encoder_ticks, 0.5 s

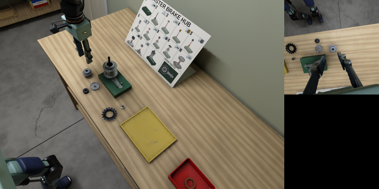R joints -19 40 15 85 -12 56 31, 519 276 992, 0 0 -100, -11 99 0, 49. Torso joints 412. Base. Camera 317 -296 1573, 40 37 -84, 77 -64 8
1833,2506,2224,3020,1914,2684,2404,49,412,0,0,2048

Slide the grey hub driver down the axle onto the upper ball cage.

1794,2578,2185,3043,1914,2585,2503,49,412,0,0,2048
